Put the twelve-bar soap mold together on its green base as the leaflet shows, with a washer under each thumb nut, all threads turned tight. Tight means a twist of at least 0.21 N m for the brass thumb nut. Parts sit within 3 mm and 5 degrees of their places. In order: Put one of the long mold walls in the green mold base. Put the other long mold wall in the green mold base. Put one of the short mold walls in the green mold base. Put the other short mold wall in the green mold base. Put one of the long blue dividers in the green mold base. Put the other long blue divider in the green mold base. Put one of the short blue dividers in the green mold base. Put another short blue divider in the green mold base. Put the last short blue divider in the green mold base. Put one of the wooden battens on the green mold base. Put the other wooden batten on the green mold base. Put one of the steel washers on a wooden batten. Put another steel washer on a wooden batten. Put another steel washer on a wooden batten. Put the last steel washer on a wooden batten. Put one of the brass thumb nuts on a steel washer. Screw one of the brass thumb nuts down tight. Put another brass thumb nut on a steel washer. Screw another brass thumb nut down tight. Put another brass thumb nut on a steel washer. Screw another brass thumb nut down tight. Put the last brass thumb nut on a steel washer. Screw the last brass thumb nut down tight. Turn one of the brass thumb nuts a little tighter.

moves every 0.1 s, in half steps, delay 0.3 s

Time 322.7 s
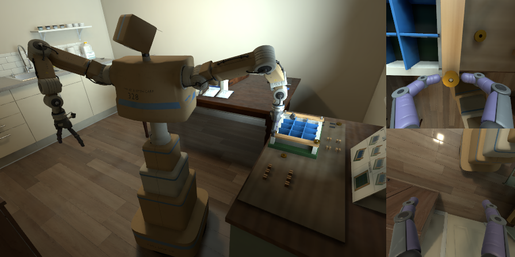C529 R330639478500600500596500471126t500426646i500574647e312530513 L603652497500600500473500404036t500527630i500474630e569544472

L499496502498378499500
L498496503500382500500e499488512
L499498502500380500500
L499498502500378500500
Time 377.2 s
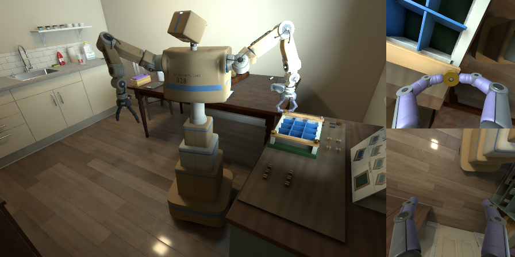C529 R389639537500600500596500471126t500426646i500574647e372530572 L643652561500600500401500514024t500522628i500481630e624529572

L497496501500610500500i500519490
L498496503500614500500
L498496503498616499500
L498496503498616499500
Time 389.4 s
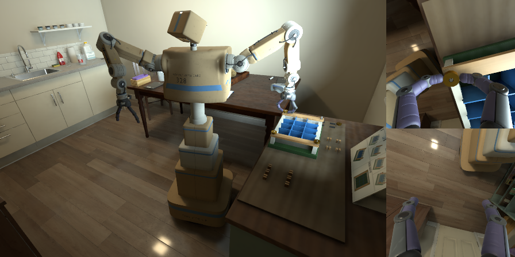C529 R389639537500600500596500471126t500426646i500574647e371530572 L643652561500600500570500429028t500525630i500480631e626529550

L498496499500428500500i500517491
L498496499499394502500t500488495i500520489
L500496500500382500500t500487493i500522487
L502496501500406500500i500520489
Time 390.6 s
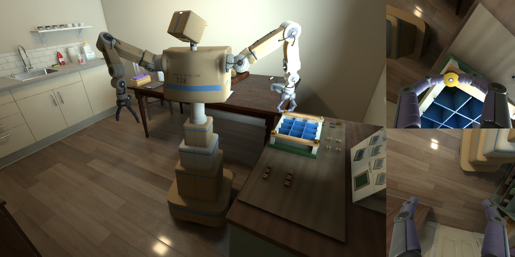C529 R389639537500600500596500471126t500426646i500574647e371530572 L643652561500600500600500510021t500520629i500482629e626528555

L502496501500402500500
L501498503500448500500
L501498503500484500500
hold
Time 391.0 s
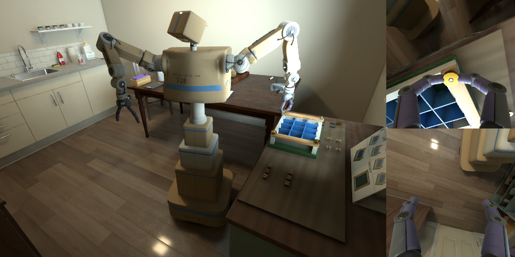C529 R389639537500600500596500471126t500426646i500574647e372530572 L643652561500600499569500573021t500520629i500482629e625528560

Lt500488493i500521489
L501496503500478500500t500491495i500516493
L501496503500432500500t500492496i500514494
L501498503500396500500t500490495i500517492
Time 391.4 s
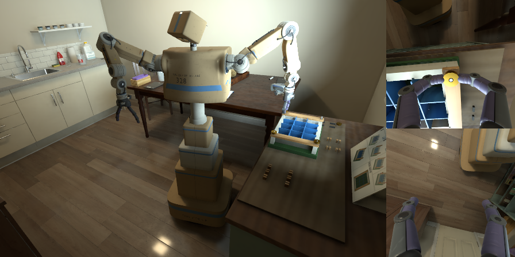C529 R389639537500600500596500471126t500426646i500574647e372530572 L643652560500600500558500582021t500520629i500482629e625528561

L501498503500382500500t500488493i500520489
L501498503499380502500t500487492i500522487
L501498503499380502500t500485491i500524486
L499498504500380500500t500484491i500525485
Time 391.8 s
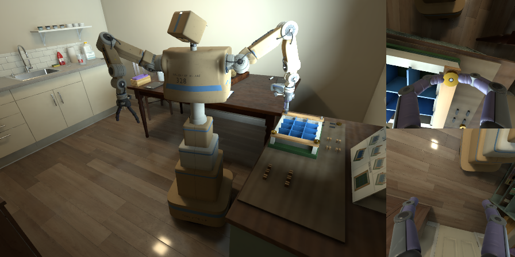C529 R389639537500600500596500471126t500426646i500574647e372530572 L643652560500600500509500600022t500520629i500482630e625528564

L499498504500378500500
L499498504500402500500t500485491
L499498504500448500500
hold
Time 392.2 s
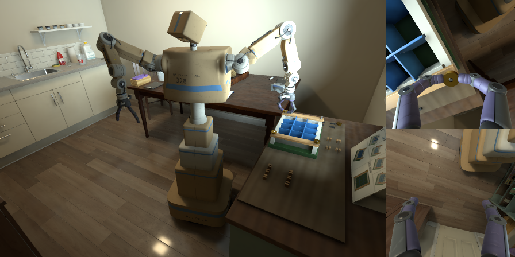C529 R389639537500600500596500471126t500426646i500574647e372530572 L643652560500600499429501570021t500520629i500482630e624529570

hold
L499498504500548500500
L499498504500598500500t500486492i500523488
L499498504500620500500t500487493i500521489
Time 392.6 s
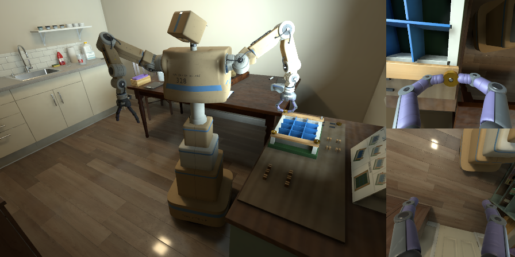C529 R389639537500600500596500471126t500426646i500574647e371530572 L643652560501600499409501542021t500520629i500482630e624529571

L499498504500622500500t500488493
L499498504500624500500i500520490
L499498504500622500500i500519490
L499498504500622500500t500489493
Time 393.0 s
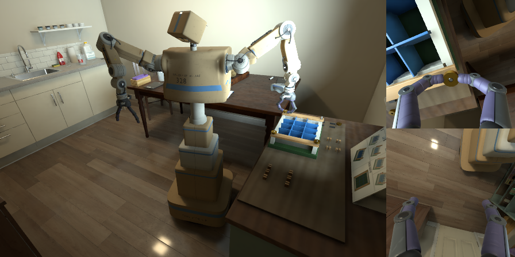C529 R389639537500600500596500471126t500426646i500574647e371530572 L643652560500600499454501589021t500520629i500482630e625528567

L501498503501624498500t500489494i500519491
L501498503501622498500
L501498503500622500500i500518491
L501498503500624500500
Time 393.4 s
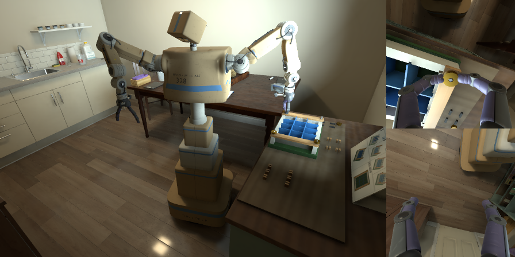C529 R389639537500600500596500471126t500426646i500574647e371530572 L643652560500600499538501592021t500520629i500482630e625528561

L502498501500620500500
L502498501500618500500
L502498501498620499500
L501498503498622499500
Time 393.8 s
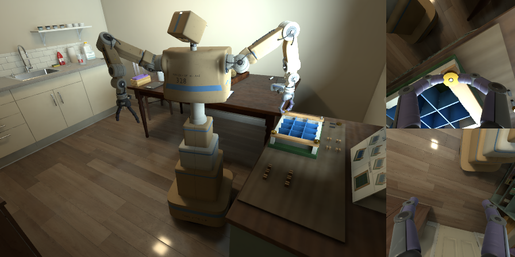C529 R389639537500600500596500471126t500426646i500574647e371530572 L643652561500600500596500529021t500520629i500482630e625528556

L501498503498614499500
L501498503500576500500
hold
hold
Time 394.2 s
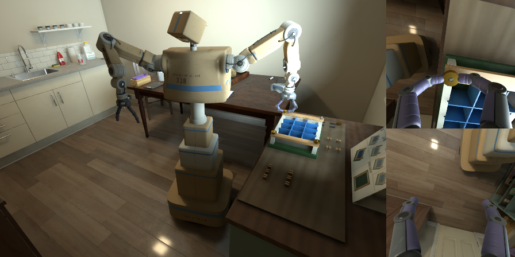C529 R389639537500600500596500471126t500426646i500574647e372530572 L643652561500600500585500447022t500520629i500481630e626529551

L497498498498502499500
hold
hold
L495498497499496502500t500492496i500515493
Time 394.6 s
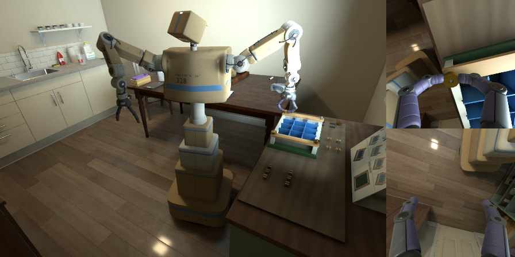C529 R389639537500600500596500471126t500426646i500574647e372530572 L643652561500600500571500429022t500520629i500481630e626529550

Lt500497499i500506498
L495498497500494500500t500501500i500499500
L497498498498494499500t500503500i500497500
Lt500505500i500496500
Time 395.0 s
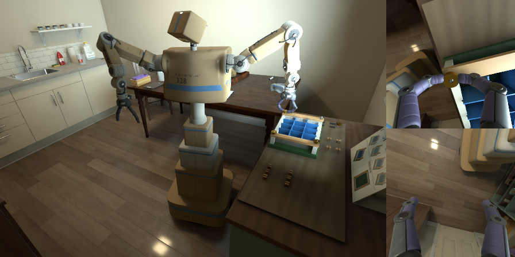C529 R389639537500600500596500471126t500426646i500574647e372530572 L643652561500600500571500430022t500520629i500481631e626529550

Lt500506500i500494499
Lt500503500i500494499
Lt500501501i500497500
Lt500492501i500505500
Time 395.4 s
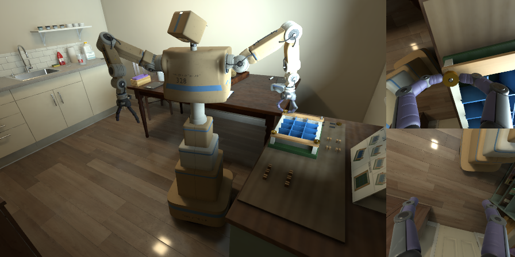C529 R389639537500600500596500471126t500426646i500574647e372530572 L643652561500600499573499431031t500525629i500477631e626529551

Lt500493500i500505500
Lt500495500i500505500
Lt500503500i500505500
Lt500500498i500505498
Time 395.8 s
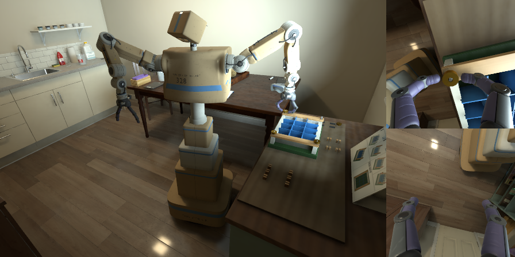C529 R389639537500600500596500471126t500426646i500574647e372530572 L643652561500600499573499431030t500523630i500476631e626529551

Lt500493495i500514493
Lt500485492i500522486
Lt500485492i500524485
L500496500500508500500t500483492i500526485
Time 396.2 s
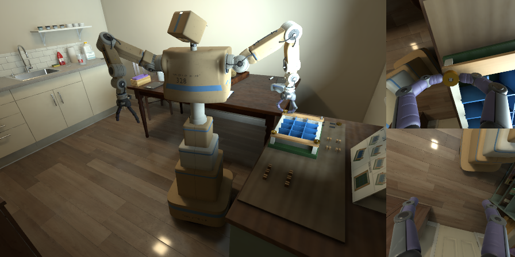C529 R389639537500600500596500471126t500426646i500574647e372530572 L643652561500600499573499432027t500523629i500479630e626529551

L497496501500546500500
L498496499500588500500
L494496498500612500500
L494496498500608500500
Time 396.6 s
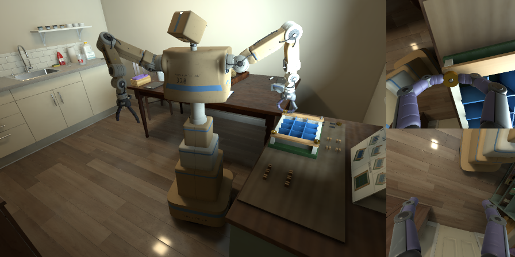C529 R389639537500600500596500471126t500426646i500574647e372530572 L643652561500600500569499428022t500520629i500481629e626529550

L497498501500570500500
hold
hold
hold
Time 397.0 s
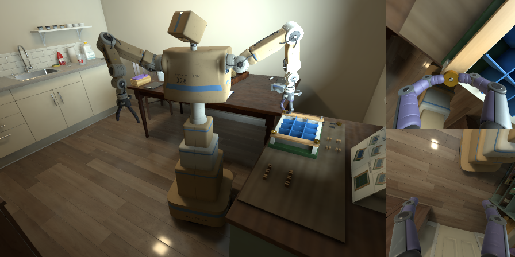C529 R389639537500600500596500471126t500426646i500574647e372530572 L643652561500600500504500400022t500520630i500481629e626530546

L499498502500548500500
L499498502500586500500
L499498502500568500500
L508498498
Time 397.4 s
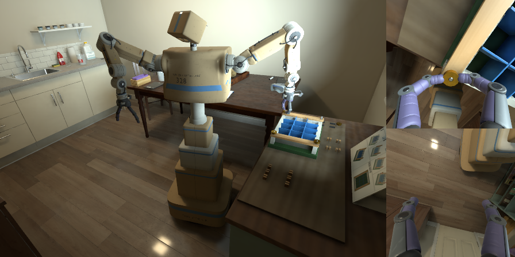C529 R389639537500600500596500471126t500426646i500574647e372530572 L643652561500600500497500400022t500520630i500481629e626530545

hold
L511498498498502499500
hold
hold
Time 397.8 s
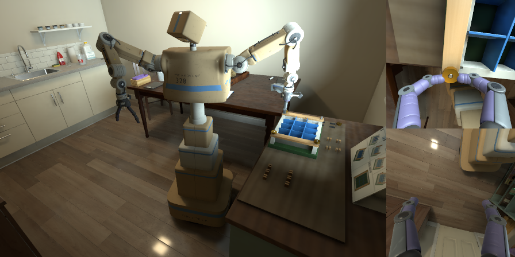C529 R389639537500600500596500471126t500426646i500574647e372530572 L641652561499600500460500408020t500519629i500482629e626531544

Lt500489494i500519490
Lt500496498i500507497
Lt500501500i500499500
Lt500503500i500498500
L509498497t500505501i500497500
Lt500508500i500493500
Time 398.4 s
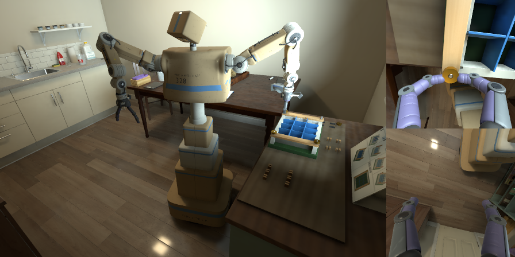C529 R389639537500600500596500471126t500426646i500574647e372530572 L642652561500600499460499409022t500520629i500481630e626531544

Li500492500
Lt500503500i500494500
Li500498500
hold
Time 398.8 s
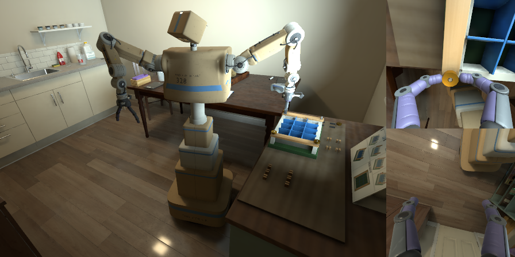C529 R389639537500600500596500471126t500426646i500574647e372530572 L643652560500600499459499409035t500527630i500475630e626531544

Li500501500
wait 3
L498492503
L498474503
L502456501500496500500
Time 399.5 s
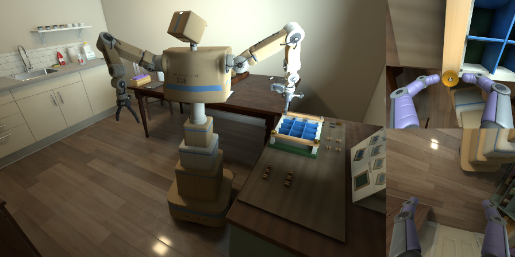C529 R389639537500600500596500471126t500426646i500574647e371530572 L643652560500600499459499409039t500528630i500472630e626531544

L513446495500470500500
L527450489500440500500
L536476483500420500500
L541502479500410500500
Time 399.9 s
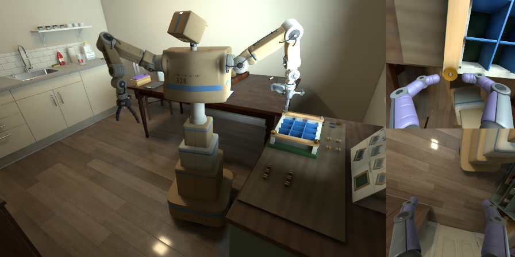C529 R389639537500600500596500471126t500426646i500574647e372530572 L644644560500600500467500405039t500528630i500472630e622525544

L543516479500408500500
L543518479500406500500
L541518479500406500500
L540518481500410500500
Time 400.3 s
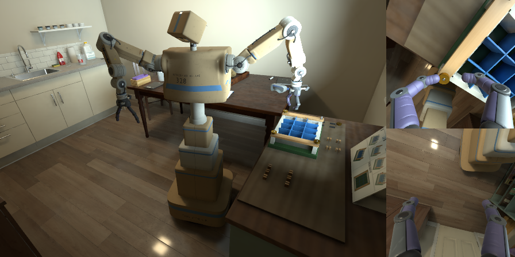C529 R389639537500600500596500471126t500426646i500574647e371530572 L652643556500600500528500404039t500528630i500472630e622525546

L534518482498422499500
L526516486498438499500
L513508495501466498500
L503502499501488498500
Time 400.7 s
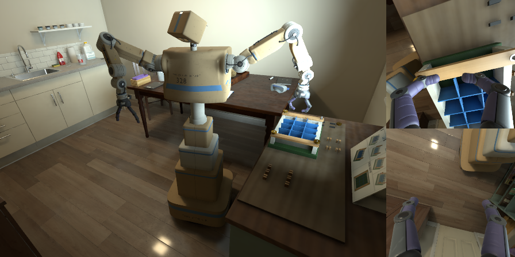C529 R389639537500600500596500471126t500426646i500574647e371530572 L661648551499600500580500440039t500528630i500472630e627530549

hold
hold
hold
B497505500
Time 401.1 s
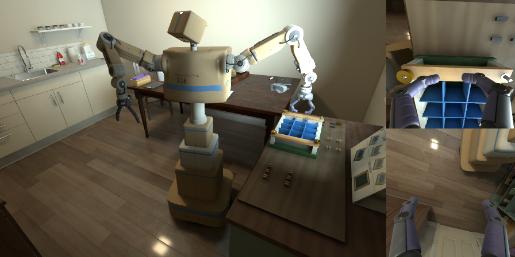C529 R389639537500600500596500471126t500426646i500574647e371530572 L663649550500600500588500453039t500528630i500472630e628532550

B493514500
B488525500
L508502503 B484533500
B480540500
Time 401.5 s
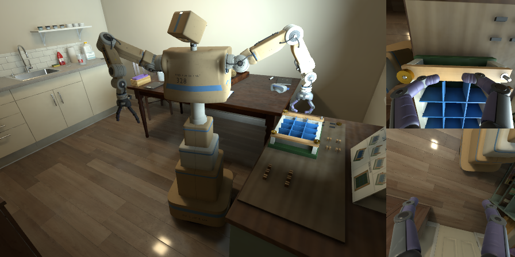C529 R391639537500600500596500471126t500426646i500574647e374530573 L664648550501600500588499453039t500528630i500472630e630532550

B478544500
B477546500
B478544500
B480541500
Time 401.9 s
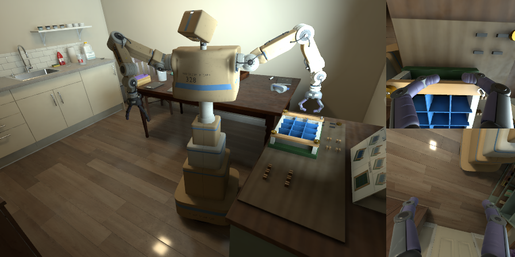C529 R409639540500600500596500471126t500426646i500574647e392530576 L683649553500600500588500453039t500528630i500472630e648532553

B483535500
B487527500
B492517500
hold
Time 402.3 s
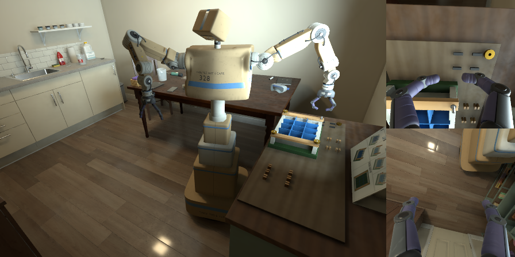C529 R429639543500600500596500471126t500426646i500574647e411530579 L702649557500600500588500453039t500528630i500472630e667532557

hold
L498496499500496500500
L511504495500476500500
L526514491500452500500
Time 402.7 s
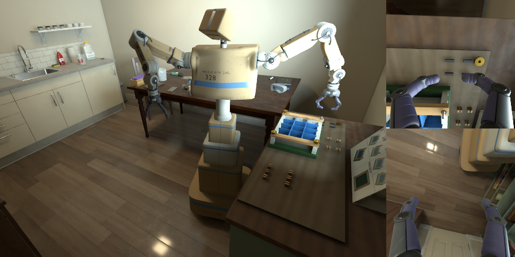C529 R433639544500600500596500471126t500426646i500574647e415530580 L707649557500600500588500453039t500528630i500472630e671531557

L536522483500428500500
L541524479500410500500
L543524476500402500500
L545522477500402500500
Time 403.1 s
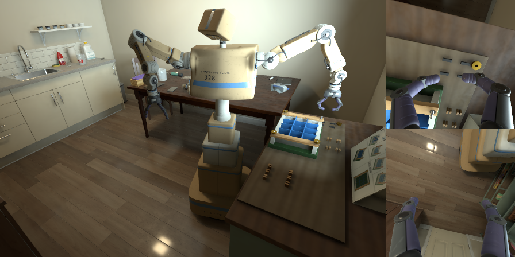C529 R433639544500600500596500471126t500426646i500574647e416530579 L711652555500600500598500482039t500528630i500472630e674536558

L545522477499404497500
L541524479499406497500
L534520482501418498500
L526514486500438500500
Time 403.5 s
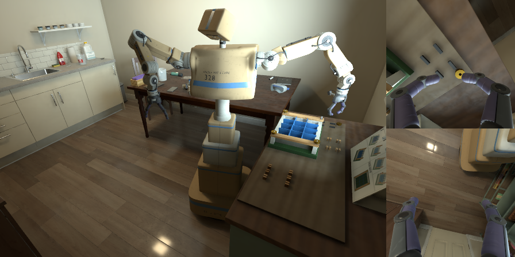C529 R433639544500600500596500471126t500426646i500574647e415530579 L720657550500600500586500551039t500528630i500472630e678547559

L516506491500464500500
hold
hold
hold
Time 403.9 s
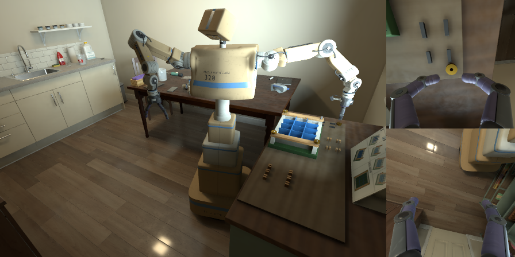C529 R433639544500600500596500471126t500426646i500574647e415530579 L726661546499600500553500585039t500528630i500472630e680555558

hold
hold
L501496503
hold
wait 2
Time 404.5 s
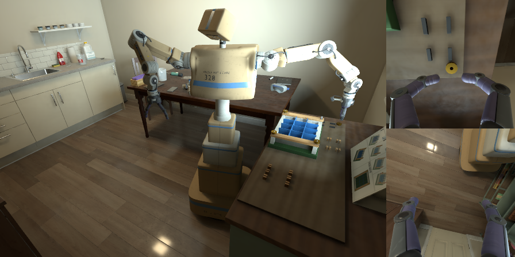C529 R433639544500600500596500471126t500426646i500574647e415530579 L727661546500600500553500585039t500528630i500472630e680555558

L501510503
L501524503498500499500
L499530502
L501528503
L499528502
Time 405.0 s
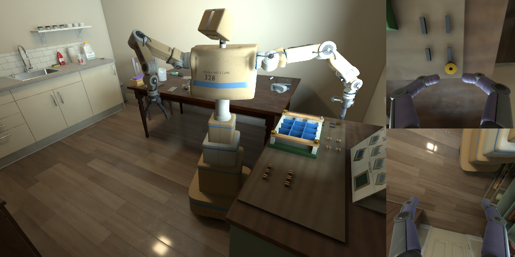C529 R433639544500600500596500471126t500426646i500574647e415530579 L727664546500600500553500585039t500528630i500472630e680558557

L499526502
L498524503
L498518503
L499508502
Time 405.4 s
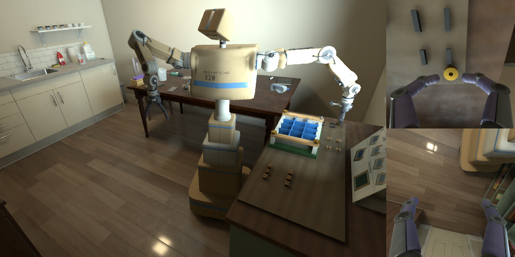C529 R433639544500600500596500471126t500426646i500574647e415530579 L727670546500600500553500585039t500528630i500472630e680563556

hold
hold
hold
Lt500495500i500505500
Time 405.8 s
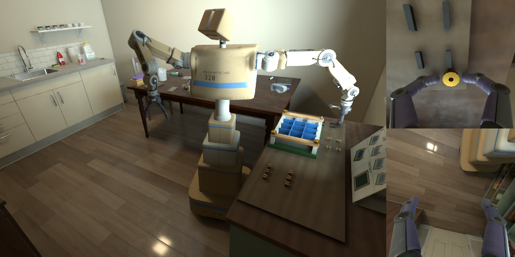C529 R433639544500600500596500471126t500426646i500574647e415530579 L727673546500600500553500585039t500528630i500472630e681565555

hold
Lt500496500i500505500
Lt500498500i500505500
Lt500498500i500505500
Lt500497500i500505500
Lt500501500i500500501
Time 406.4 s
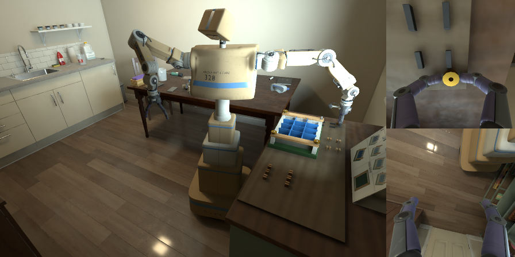C529 R433639544500600500596500471126t500426646i500574647e415530579 L727673546500600500553500585029t500523630i500477630e681565555

Lt500497498i500507497
Lt500492495i500514492
Lt500488494i500519489
L499488502i500517490
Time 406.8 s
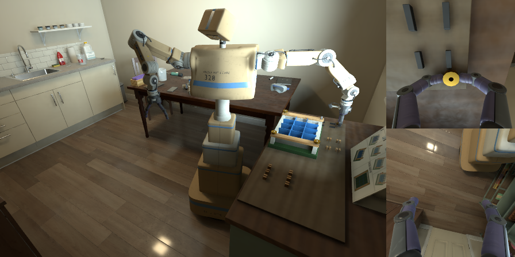C529 R433639544500600500596500471126t500426646i500574647e415530579 L727673546500600500553500585026t500523630i500480631e681565555

L498468503t500487494i500518491
L498452503
L499448502
L499458502
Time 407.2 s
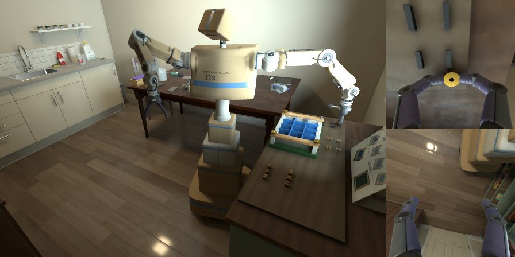C529 R433639544500600500596500471126t500426646i500574647e415530579 L727672546500600500553500585022t500521629i500483629e681563556

hold
hold
hold
L499496502
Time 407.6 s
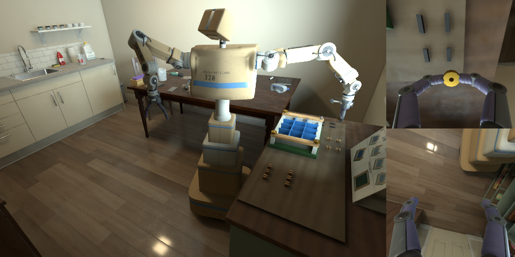C529 R433639544500600500596500471126t500426646i500574647e415530579 L727663546501600500553500585022t500521629i500483629e680557558

hold
hold
B502497500
B510488500
B520475500
